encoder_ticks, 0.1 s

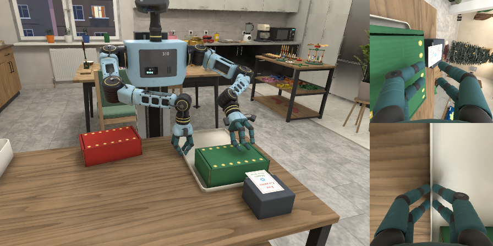R joints 69 6 -85 72 69 -86 -24, 481 26 823, 1 -1 -100, 0 100 -1, 1, tips 18 -8 131, 19 9 132, -19 8 132, -19 -8 132. L joints 66 43 -77 90 22 -50 -115, 695 204 938, 85 -2 -53, 53 -1 85, 24, tips 18 20 131, 19 -19 131, -19 -20 131, -19 20 131. Torso joints 683. Base. Camera 1400 -255 1371, -87 28 -40, 29 96 2
2836,2120,1078,2871,2833,1068,1776,1,18,-8,131,19,9,132,-19,8,132,-19,-8,132,2797,2540,1170,3071,2296,1483,745,24,18,20,131,19,-19,131,-19,-20,131,-19,20,131,683,0,0,2048

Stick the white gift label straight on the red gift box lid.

2823,2153,1072,2968,2822,1053,1840,0,18,14,119,19,-20,113,-19,-20,114,-19,23,112,2805,2510,1168,3016,2305,1506,729,24,18,21,131,19,-19,131,-19,-20,131,-19,20,131,683,0,0,2048
